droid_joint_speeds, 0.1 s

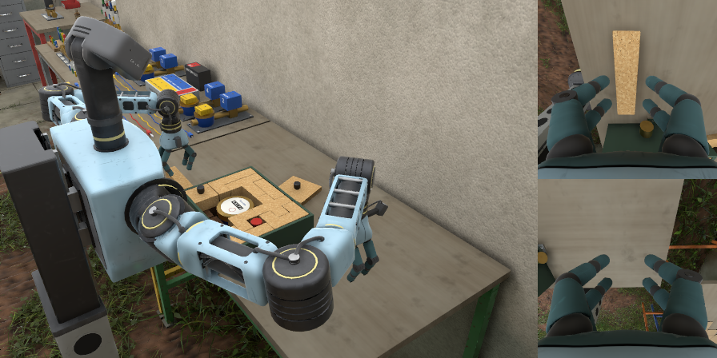R joints 120 78 -115 119 -83 91 -50, 402 -328 958, 0 0 -100, -1 -100 0, 44, tips 19 -31 131, 19 30 131, -19 30 131, -19 -31 131. L joints 98 102 -107 128 -97 84 26, 326 401 875, 0 1 -100, 100 -2 0, 46, tips 19 31 131, 19 -31 131, -19 -31 131, -19 31 131. Torso joints 655. Base. Camera -143 -898 1660, 45 72 -53, 84 -55 -3

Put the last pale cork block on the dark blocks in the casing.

[0.00, 0.00, 0.00, 0.00, 0.00, 0.00, 0.00, 0.60, 0.000, 0.000, 0.000, 0.000, 0.000, 0.000, 0.000, 0.000, 0.000, 0.000, 0.000, 0.000, -0.16, -0.06, -0.14, -0.09, -0.11, -0.31, 0.00, 0.59, 0.000, 0.000, 0.000, 0.000, 0.000, 0.000, 0.000, 0.000, 0.000, 0.000, 0.000, 0.000, 0.000, 0.000, 0.000, 0.00]
